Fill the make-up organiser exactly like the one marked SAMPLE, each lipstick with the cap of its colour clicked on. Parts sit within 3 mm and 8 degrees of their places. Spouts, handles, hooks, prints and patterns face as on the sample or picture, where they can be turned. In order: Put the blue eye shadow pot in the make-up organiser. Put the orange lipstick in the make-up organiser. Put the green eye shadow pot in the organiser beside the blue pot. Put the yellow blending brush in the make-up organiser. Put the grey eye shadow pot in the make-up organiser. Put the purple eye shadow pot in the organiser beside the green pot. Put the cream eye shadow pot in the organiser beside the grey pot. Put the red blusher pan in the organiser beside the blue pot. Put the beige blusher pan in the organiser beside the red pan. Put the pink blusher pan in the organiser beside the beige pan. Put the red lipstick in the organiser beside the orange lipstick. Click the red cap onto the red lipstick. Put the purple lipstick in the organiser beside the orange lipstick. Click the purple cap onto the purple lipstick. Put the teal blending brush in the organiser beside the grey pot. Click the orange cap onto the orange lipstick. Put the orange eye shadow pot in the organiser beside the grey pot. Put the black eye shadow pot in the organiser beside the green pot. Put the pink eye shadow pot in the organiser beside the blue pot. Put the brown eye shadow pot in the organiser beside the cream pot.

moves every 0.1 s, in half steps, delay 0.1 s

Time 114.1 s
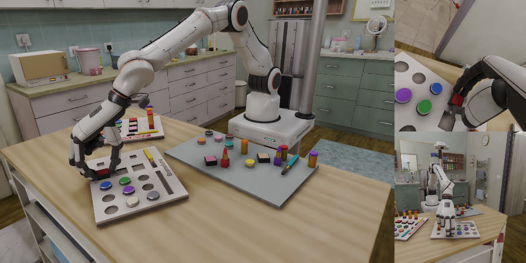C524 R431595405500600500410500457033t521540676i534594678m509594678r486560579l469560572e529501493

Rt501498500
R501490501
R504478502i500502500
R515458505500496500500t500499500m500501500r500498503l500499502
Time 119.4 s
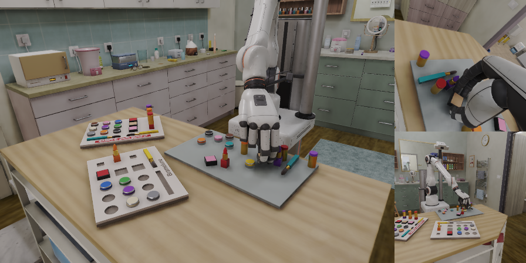C524 R547597422500600500498500400029t522540676i534591678m509591678r486557583l470558575e573477537

R499496501
R499488501r499502499l500501499
R490470501500498500500
R477452499500496500500
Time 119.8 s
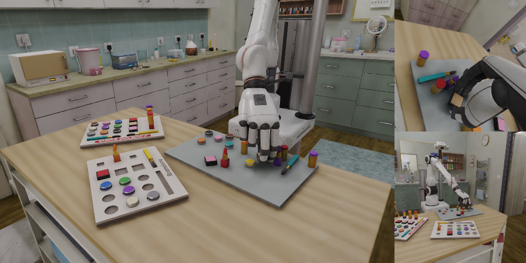C524 R547596422500600500498500400029t522540676i534591678m509591678r486559581l469559573e573477537

R458440495500494500500t500512497r500502499
R435438494501492499500
R417444491501490499500
R407462489500490500500
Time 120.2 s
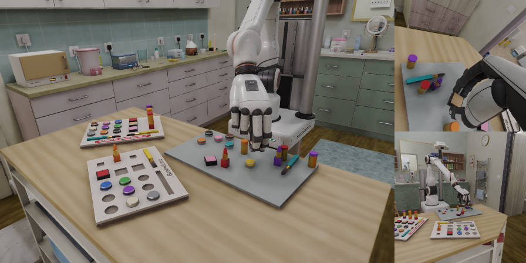C524 R538584421500600500503500400029t521540676i534591678m509591678r486561580l469560572e574477538

R403478491500490500500
R403492491500488500500
R401498489500488500500
R401500489500488500500
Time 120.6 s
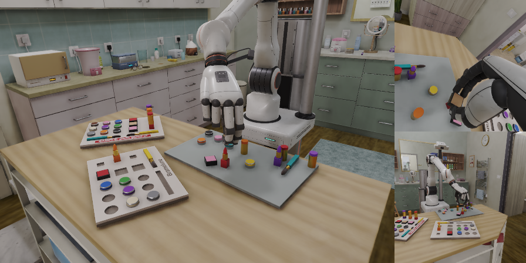C524 R518578419500600500512500401029t521541676i534591678m509591678r486561579l469560572e567478528

R403500491500488500500
R403500491501490501500
R404500489501490501500
R404498489499488501500
